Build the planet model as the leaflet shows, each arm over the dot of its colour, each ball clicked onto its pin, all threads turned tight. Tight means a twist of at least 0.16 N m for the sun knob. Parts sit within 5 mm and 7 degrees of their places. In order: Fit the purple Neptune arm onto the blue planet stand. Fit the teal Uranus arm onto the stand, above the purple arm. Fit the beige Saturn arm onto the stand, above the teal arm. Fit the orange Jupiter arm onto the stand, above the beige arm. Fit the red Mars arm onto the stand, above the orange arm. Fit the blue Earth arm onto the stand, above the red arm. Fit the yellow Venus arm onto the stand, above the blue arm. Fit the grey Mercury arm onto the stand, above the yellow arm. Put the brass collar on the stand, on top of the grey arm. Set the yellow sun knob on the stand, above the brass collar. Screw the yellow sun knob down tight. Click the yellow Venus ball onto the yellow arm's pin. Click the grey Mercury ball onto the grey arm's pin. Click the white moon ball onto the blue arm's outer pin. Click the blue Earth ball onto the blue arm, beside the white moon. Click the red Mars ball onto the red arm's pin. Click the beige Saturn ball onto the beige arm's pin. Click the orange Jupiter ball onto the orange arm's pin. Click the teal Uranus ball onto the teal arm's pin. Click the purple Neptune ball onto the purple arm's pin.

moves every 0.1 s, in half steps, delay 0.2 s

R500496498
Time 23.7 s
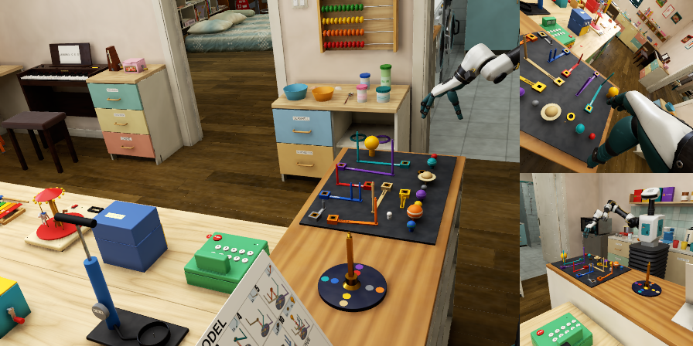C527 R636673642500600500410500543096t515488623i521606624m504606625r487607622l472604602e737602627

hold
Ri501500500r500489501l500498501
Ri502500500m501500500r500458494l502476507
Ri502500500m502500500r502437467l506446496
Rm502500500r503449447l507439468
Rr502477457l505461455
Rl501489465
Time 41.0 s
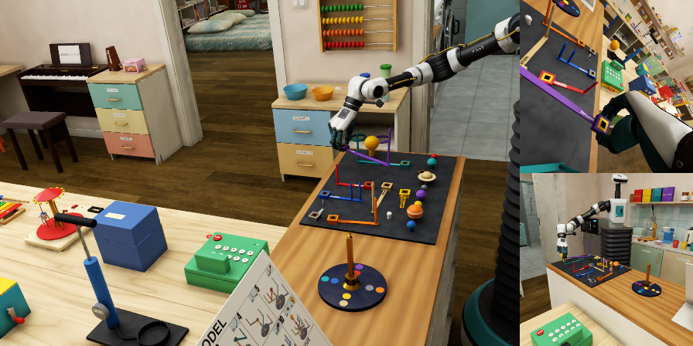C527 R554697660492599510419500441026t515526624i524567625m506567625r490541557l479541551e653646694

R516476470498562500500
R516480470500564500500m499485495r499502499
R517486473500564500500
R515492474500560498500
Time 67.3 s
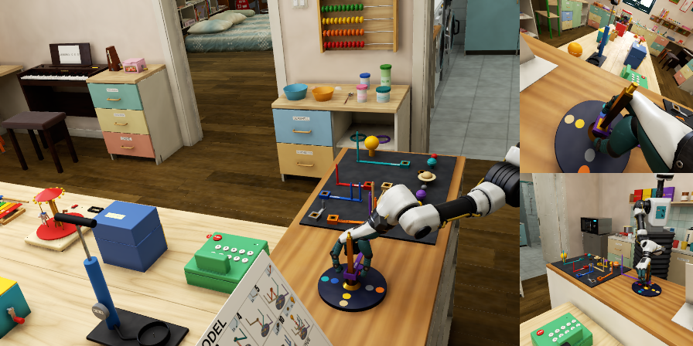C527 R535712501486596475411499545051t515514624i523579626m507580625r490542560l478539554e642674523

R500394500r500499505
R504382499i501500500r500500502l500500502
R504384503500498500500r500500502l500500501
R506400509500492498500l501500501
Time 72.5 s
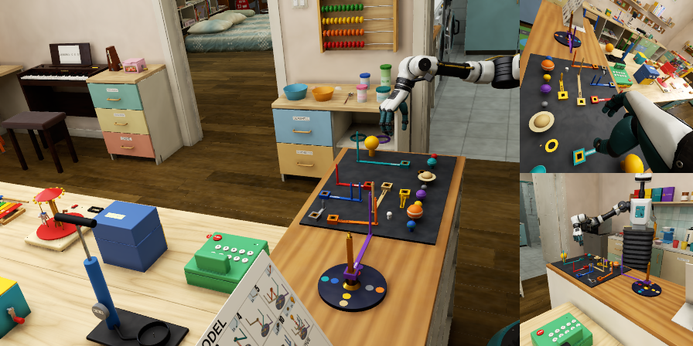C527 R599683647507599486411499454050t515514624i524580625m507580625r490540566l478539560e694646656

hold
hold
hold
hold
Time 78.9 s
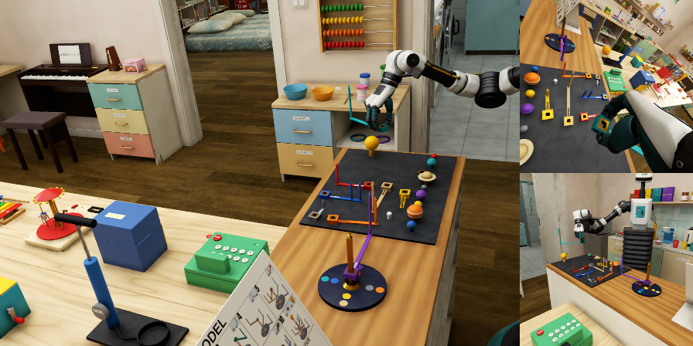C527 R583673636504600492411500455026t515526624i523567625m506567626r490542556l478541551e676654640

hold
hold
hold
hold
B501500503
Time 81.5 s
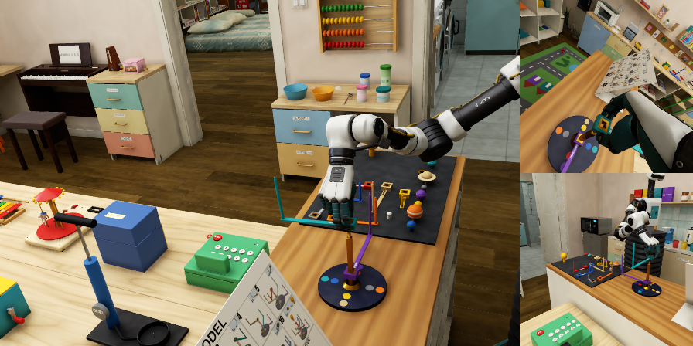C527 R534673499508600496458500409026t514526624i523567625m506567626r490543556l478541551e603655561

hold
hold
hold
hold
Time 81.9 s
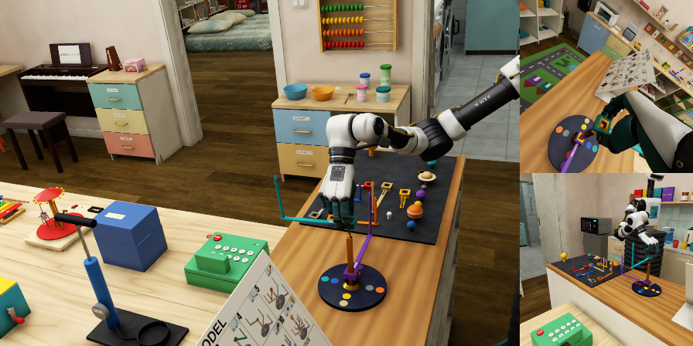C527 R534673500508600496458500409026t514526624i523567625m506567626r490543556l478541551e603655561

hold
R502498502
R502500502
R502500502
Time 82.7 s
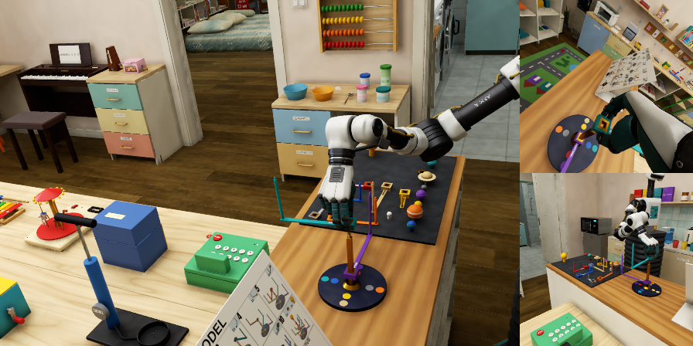C527 R534674500508600496458500409026t514526624i523567625m506567626r490543556l478541551e603655561

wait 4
R504498501501500504500
R506502501503500507500
R506508499502498509500
R506512499502498509500
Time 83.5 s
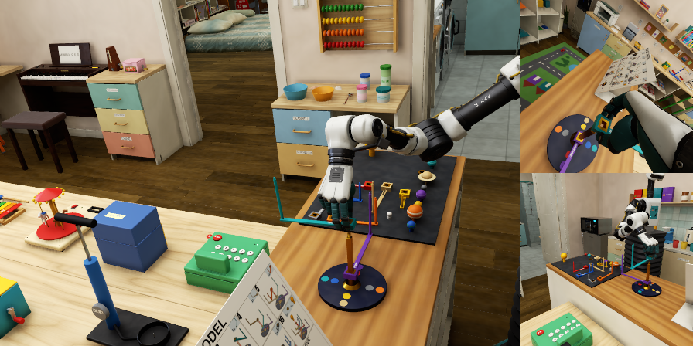C527 R533674500506600497458500409026t514526624i523567625m506567626r490543556l478541551e603655561

R506520501503498507500
R504526501
R504530501500500502500
R502532498
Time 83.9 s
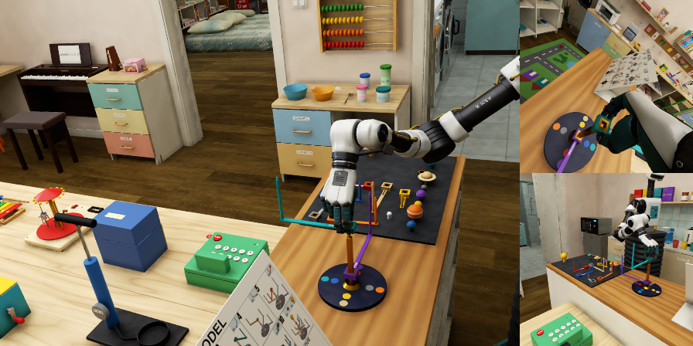C527 R534677500502600498459499409026t514526624i523567625m506567626r490543556l478541551e605657562

R502534498498500498500
R502536500497500493500
R500534502493500484500t503530489i499486496m499483493
R500530502490500478500
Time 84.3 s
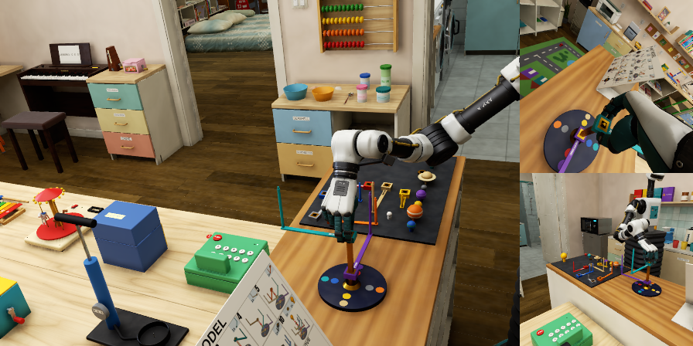C527 R534684500502600498459499409026t514526624i523567625m506567626r490543556l478541551e607660562

R498526502488500475500
R500526502490500476500
R500534502491500480500
R502542500494500487500
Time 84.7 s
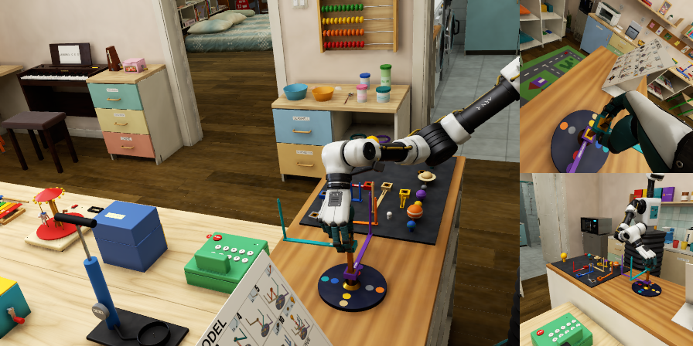C527 R533691500515598492459499409026t515526624i524567625m506567626r490543556l478541551e605658560

R502552500497500493500
R502554498498500498500
R504550501
R504540501
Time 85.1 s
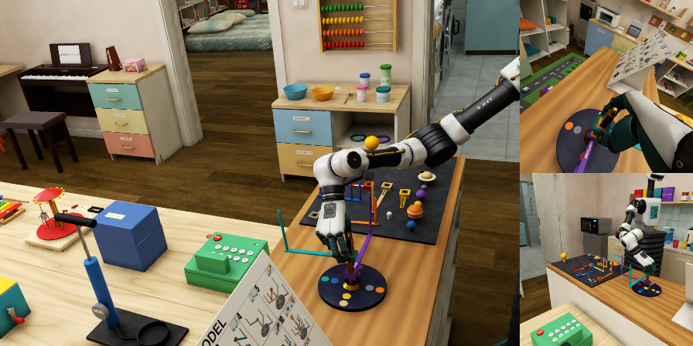C527 R533700500526596487459499409026t515526624i524567625m506567625r490543556l478541551e604657557

R504526501
R504514501
R504504499
hold
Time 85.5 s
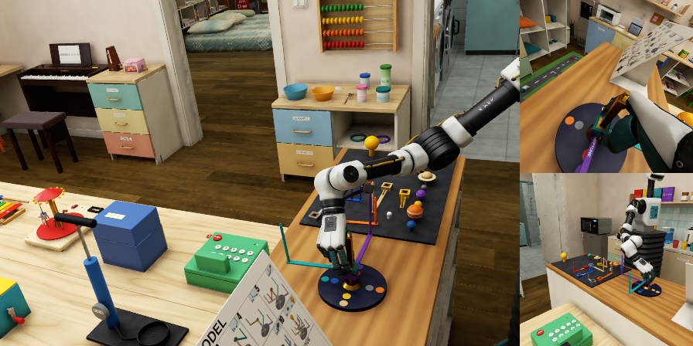C527 R533709500526596487459499409026t515526624i524567625m506567625r490543556l478541551e605658554

hold
R504500501500500498500t501516496i499493498m500492497
Rt500501500i500500501m500499500
R504498501t500498500i500502500m500502500
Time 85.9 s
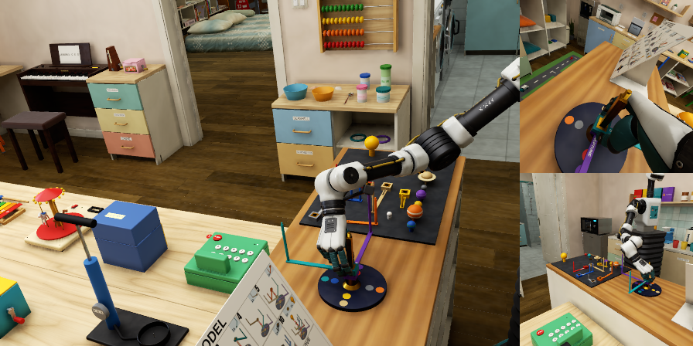C527 R533709500526596487458499409026t515526624i524567625m506567625r490543556l478541551e605658554

Rt500496500i500504500m500504500
R504494501t500490499i500510499m500510500r500499502l500499501
R504490499t500488500i500512500m500512500r500499504l501498505
R504478499t500493500i500507500m500508500l500499504
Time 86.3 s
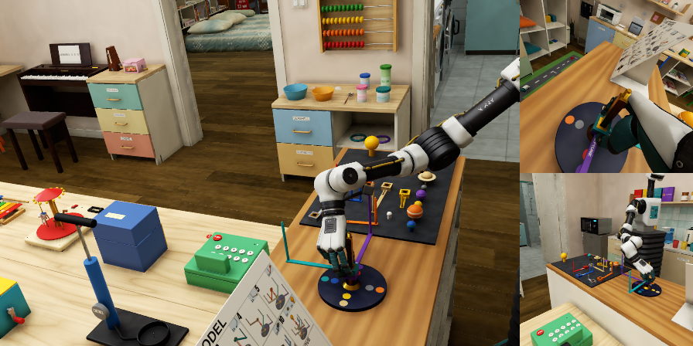C527 R533710500526596487458499409033t515522624i524570626m506570625r490543556l478541551e605658553

R504466501r500499506l500499503
R502438502t500501500l500499504
R502414500r500499505l501499504
R504390501r500500502
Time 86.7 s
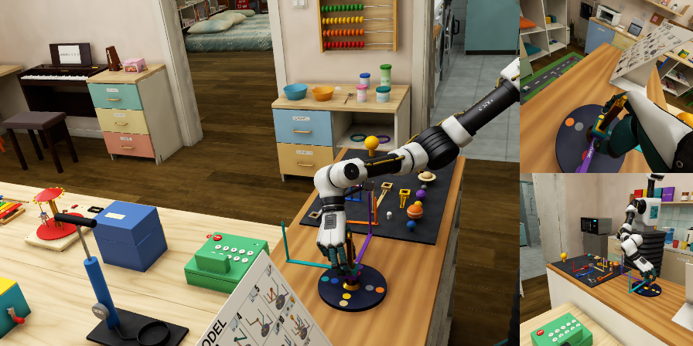C527 R533703500526596487458499409051t515513624i524579625m506580625r490541563l478539556e604658556

R506380499r500500502
R511386498500506500500l500500501
R517402495502514502500
R532422490503526505500
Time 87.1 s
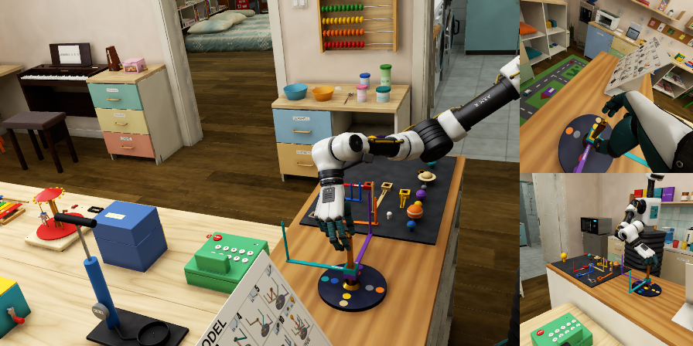C527 R534684500526596487458499409050t515514624i524579625m506580625r490540566l479539559e602654559

R546438484505538507500
R559458480505548507500
R561478479507550507500
R555492480507546505500
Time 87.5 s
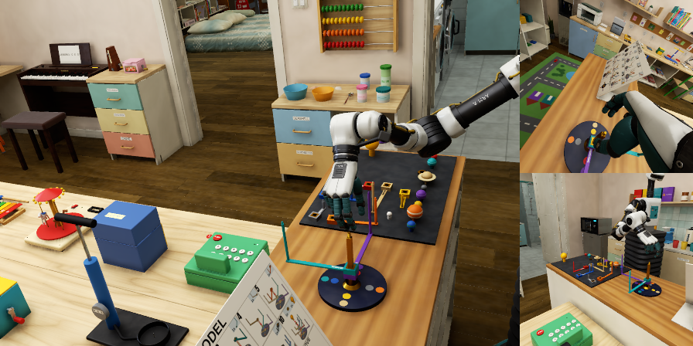C527 R540670498519597485440499420050t515514624i524579625m506580625r490540566l478539559e603654566

R542498481505538505500
R529502487504526503500
R518502491502514500500
R509500498502506500500
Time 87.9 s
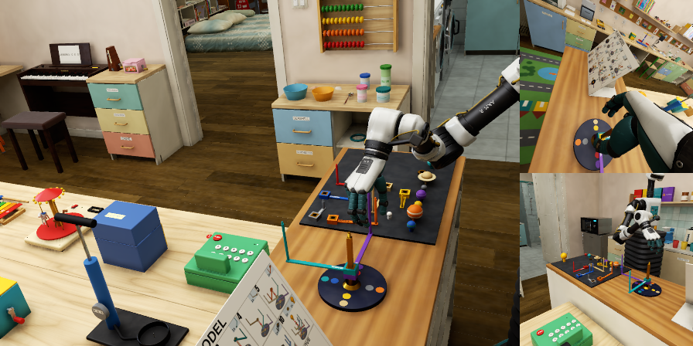C527 R549668494510598484419499441050t515514624i524579625m506580625r490540566l478539559e611664564

hold
hold
hold
hold
hold
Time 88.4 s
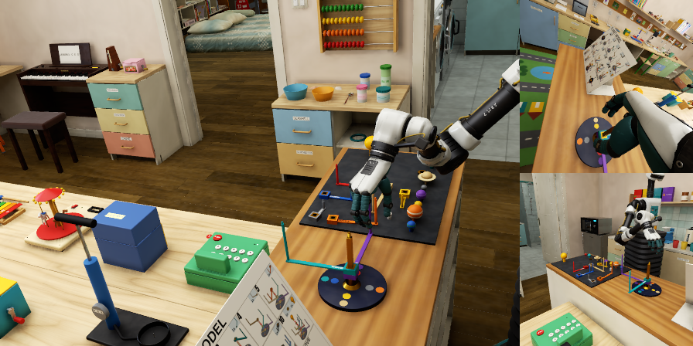C527 R550669494509598485416499445050t515514624i524579625m506580625r490540566l478539559e613667561

hold
R503498496
hold
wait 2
B499499497
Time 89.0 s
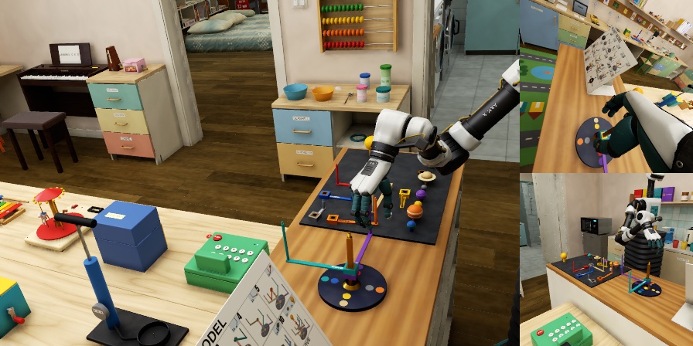C527 R550669493509598485417499445050t515514624i524579625m506580625r490540566l478539559e614667561

B497498489
B495496477
B492493464
B488491452
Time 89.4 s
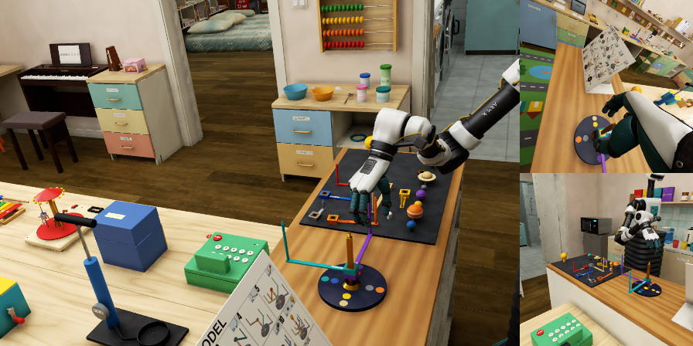C527 R549669499509598485415500448050t515514624i524579625m506580625r490540566l478539559e615667565

B486489443
B484488435
B483487429
B482487425
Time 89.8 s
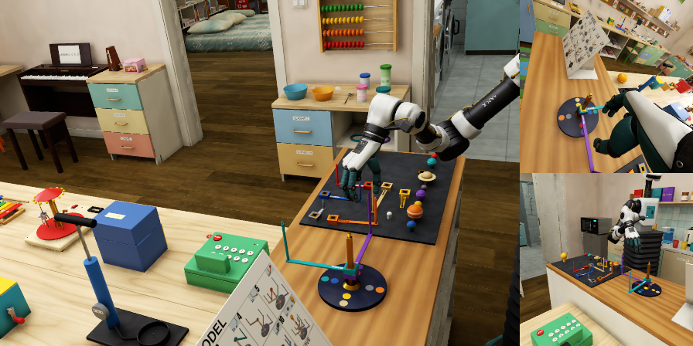C527 R549669528506598484408499460050t515514624i524579625m506580625r490540566l478539559e621667581

B481486422
B481486422
B482486425
B483487429
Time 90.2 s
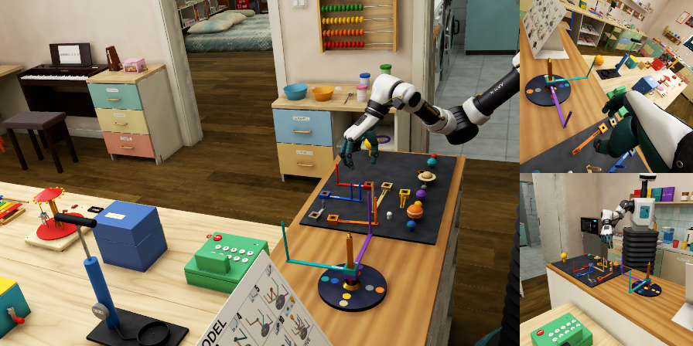C527 R556669571503598483402500482050t515514624i524579625m506580625r490540566l478539559e638667606

B484488436
B486490445
B489492455
B492494466
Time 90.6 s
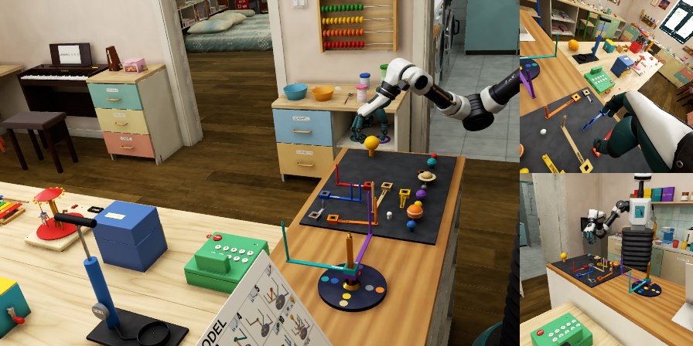C527 R573669612499598482400499504050t515514624i524579625m506580625r490540566l478539559e664667630

B495496479
hold
hold
hold
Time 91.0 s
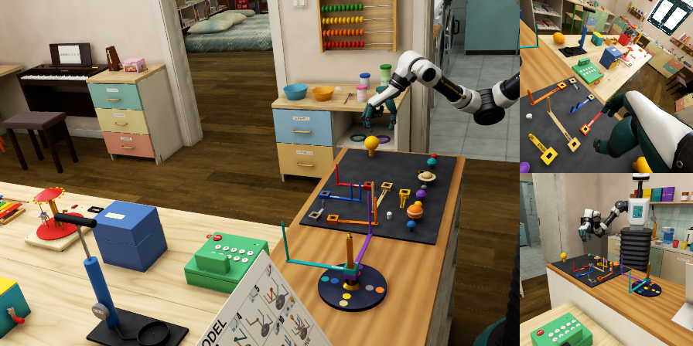C527 R581669624497598482401499511050t515514624i524579625m506580625r490540566l478539559e672667635

R501502494502506500500 B500500500
R506510491504514501500
R511536482506528499500
R515562476509538498500
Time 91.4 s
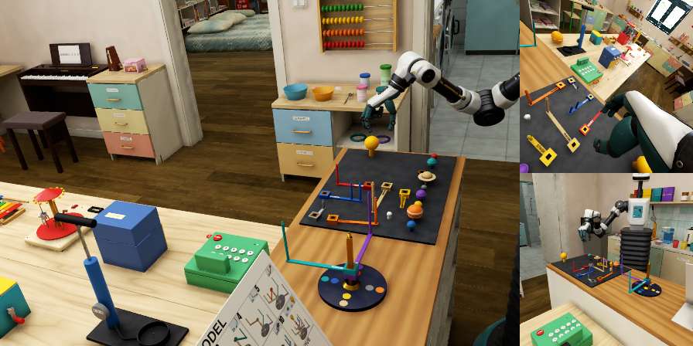C527 R580670624497599483401499514050t515514624i524579625m506580625r490540566l478539559e672667635

R515594472509540496500
R513612476509534496500
R511622484507524497500
R508616489504516499500
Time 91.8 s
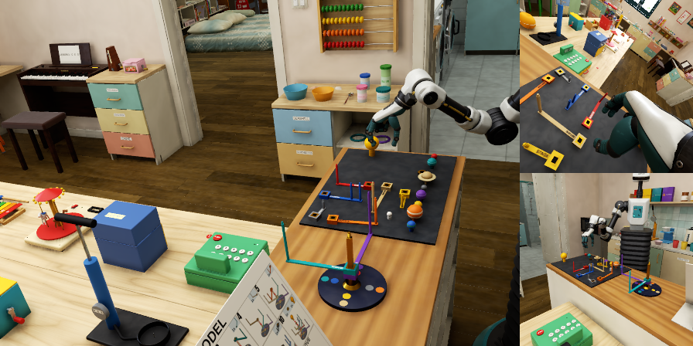C527 R583684620495599489407500537050t515514624i524579625m506580625r490540566l478539559e674677617

R505600495502510498500
R503578494
R503552496
R503532496
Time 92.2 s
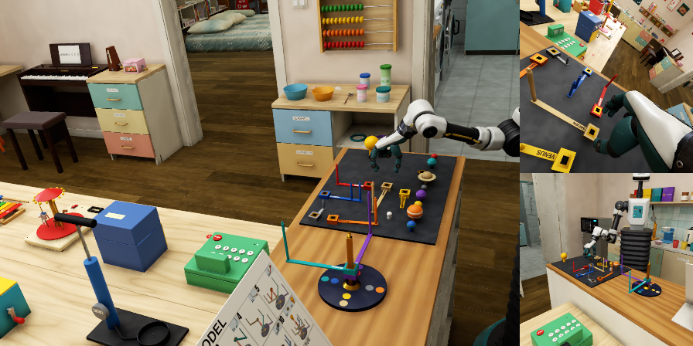C527 R584707618496600492412501547050t515514624i524579625m506580625r490540566l478539559e683684606

R502512498
R502502498
hold
hold
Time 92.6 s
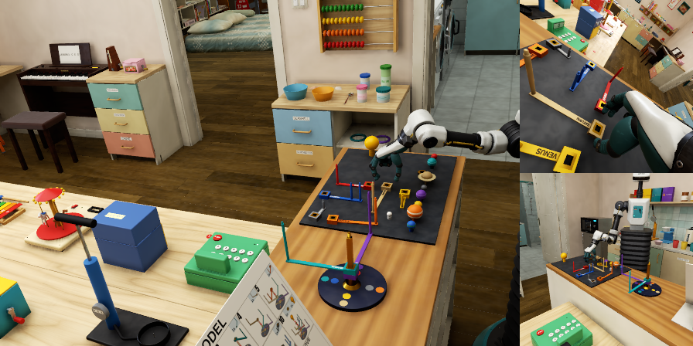C527 R584713618496600492412500547050t515514624i524579625m506580625r490540566l478539559e685685605

hold
hold
R500496500
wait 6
R502506498t500505500i500495500m500495500
R504518501502502500500
R506528501t500505500i500495500m500495500
R506530499t500504500i500495500m500495500
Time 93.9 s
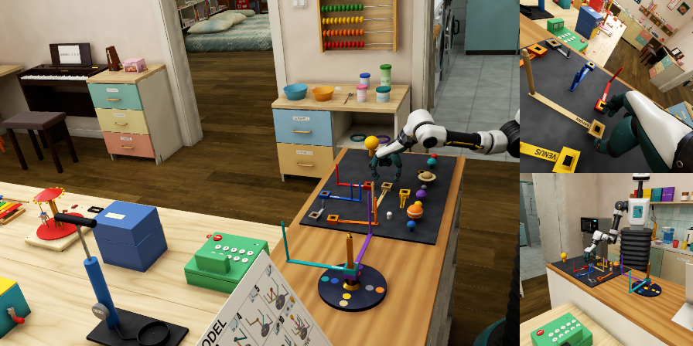C527 R584714618496600492412500547049t515515624i524578626m506579625r490540566l478539559e685685605

R504524499t500504500i500495500m500495500
R502516498t500504500i500495500m500495500
R500506498t500504500i500494500m500495500
R500502498t500504500i500494500m500495500
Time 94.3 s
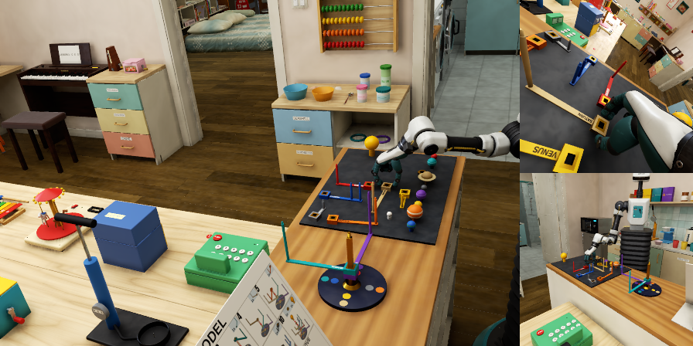C527 R584720619496600493412500547034t515521624i524571626m506571625r490540566l478539559e687685604

Rt500504500i500499500m500495500
Rt500506499i499497499m500498499
Rt501518495i499491497m500493497r500500497l501501498
Rt503529490i498485495m500488494
Rt503530489i498484495m500486494r500500497l501501497
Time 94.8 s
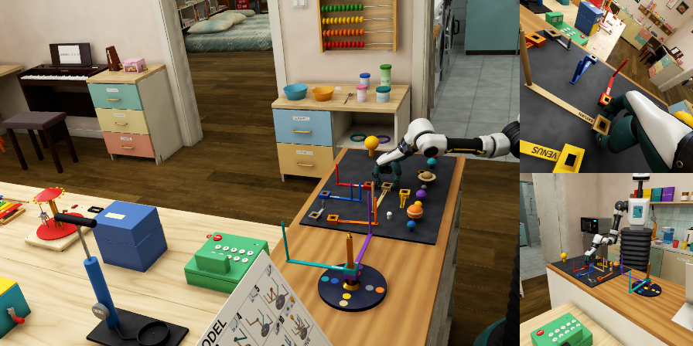C527 R584721619496600493412500547029t515523625i524568626m506567626r490540566l478539559e687685604

Rt503530489i498483495m499485494r500500497
R500494498l501500498
R500486498r500500497l500500498
R500472498r500500497l500500498
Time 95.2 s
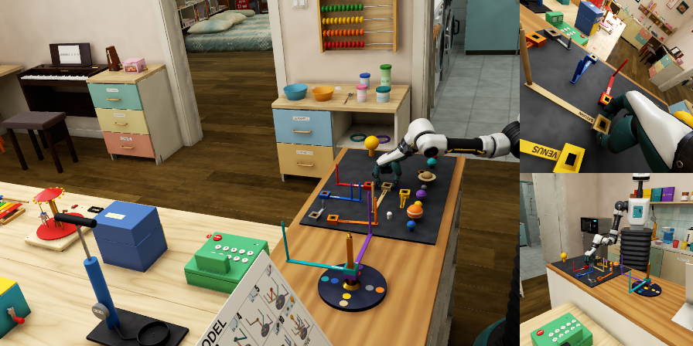C527 R584721619496600493412500548026t515526624i524567625m507567625r490541563l479540556e687685604

R500446498
R499420496r500501497l500501498
R493398493500504500500
R486384487500506500500
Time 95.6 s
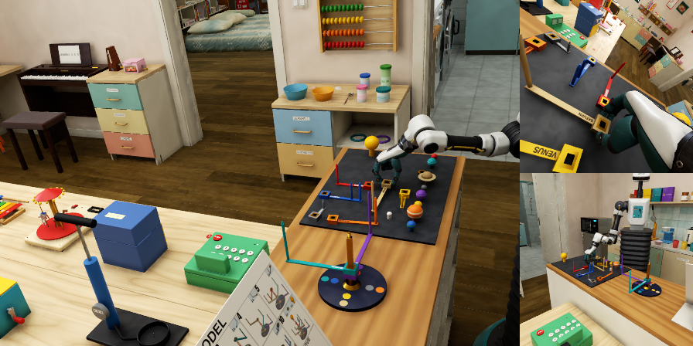C527 R584716618496600493412500548026t515526624i524567626m506567625r490540559l479540554e686685604

R476380477500508500500r500501498l500501498
R467384470500512500500
R454390461500516500500
R445398455500520500500
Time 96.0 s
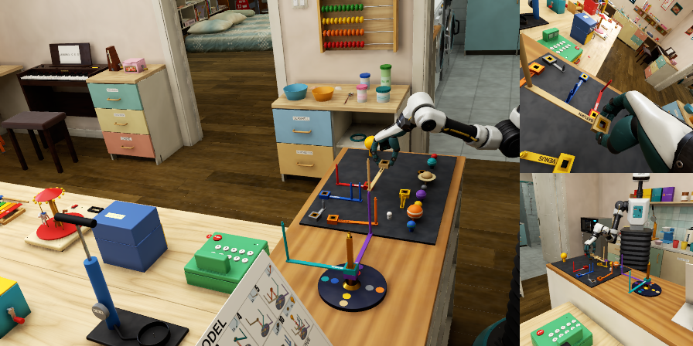C527 R582695616495600493414499551026t515526624i524567626m506567625r490542557l478541552e677682602

R440412450500522500500
R440428448500524500500
R447448454500520500500
R456462461500516500500
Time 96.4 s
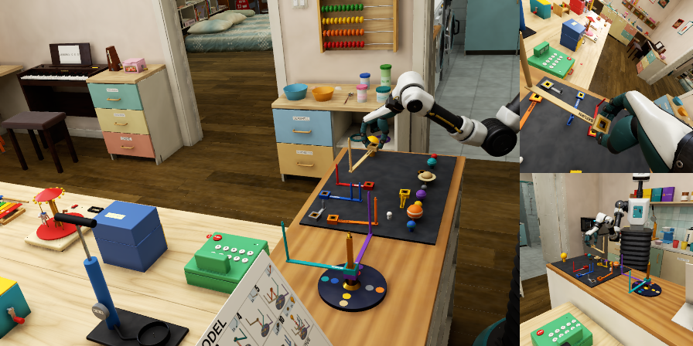C527 R571675608494600493421500562026t515526624i524567626m506567625r490542556l478542551e658672589

R471476472500512500500
R481486482500508502500
R494492491
hold
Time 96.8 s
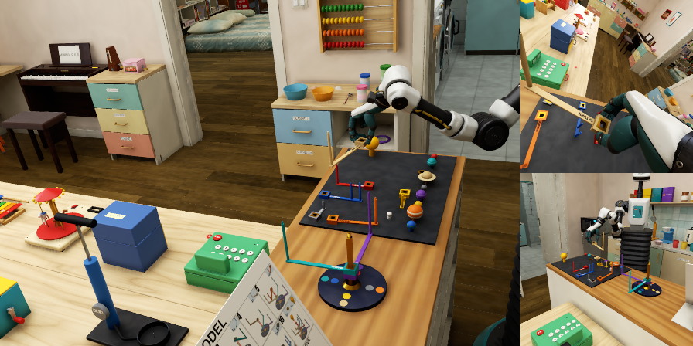C527 R561667601494600494429500571026t515526624i524567626m506567625r490542556l478542551e648662580

R503496496
hold
hold
hold
hold
